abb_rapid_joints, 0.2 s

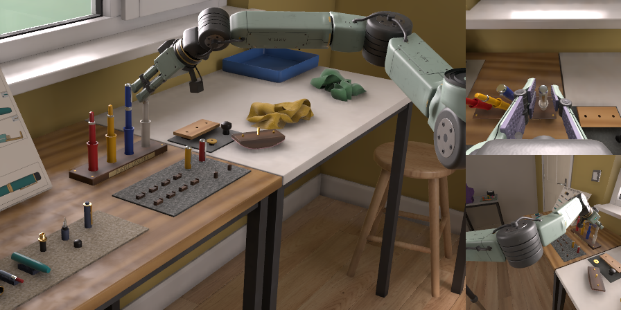R joints 50 105 -93 83 -109 53 -131, 980 -82 154, 74 -4 -67, -6 -100 -1, 28. Torso joints 571. Base. Camera -15 1311 680, 45 -81 -37, -87 -49 4
MoveAbsJ [49.5,104.6,-92.5,83.3,-108.8,52.8,-131.2], vmax, fine, tool0;
g_MoveTo 28.2;
Set_torso [571.3];
Set_base [0.0,0.0,0.0];

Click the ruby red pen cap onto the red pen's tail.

MoveAbsJ [49.4,104.6,-92.5,83.2,-108.7,52.9,-131.4], vmax, fine, tool0;
g_MoveTo 32.1;
Set_base [0.1,0.0,0.0];
